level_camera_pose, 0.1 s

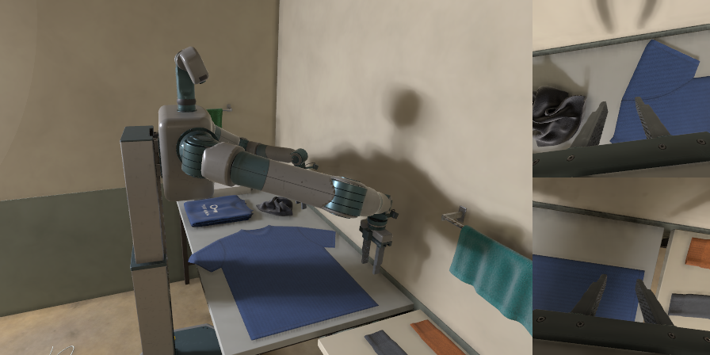R 407 769 1103, 0 100 1, 35 1 -94, 59. L 194 767 1627, 10 99 5, 35 1 -94, 56. Base. Camera 900, 1 36 93, 100 -2 0
R602692526500600501535501406059 L549692657510599505535501406056 B500500500

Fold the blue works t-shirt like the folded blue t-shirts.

R602695522 L559696651512599505535500406055
